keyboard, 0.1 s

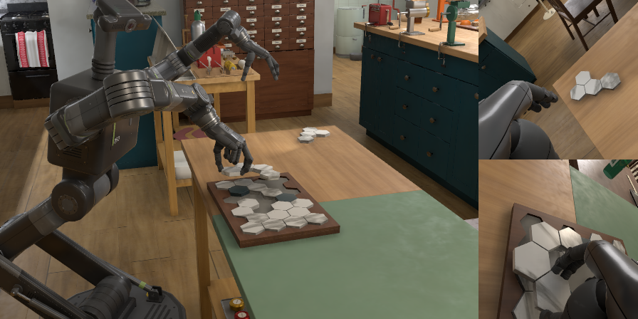R -37 565 1474, -4 100 3, 98 4 -20, 46, tips 15 17 124, 24 78 126, 7 78 125, -10 43 56, -22 42 51. L 61 427 2025, 0 100 -1, -100 0 -4, 96, tips 15 12 123, 21 -106 124, 4 -106 125, -13 -107 122, -28 -104 102. Base. Camera 640, -1 34 94, 100 3 0

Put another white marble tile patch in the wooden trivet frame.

R> d1 s16 e6 x14
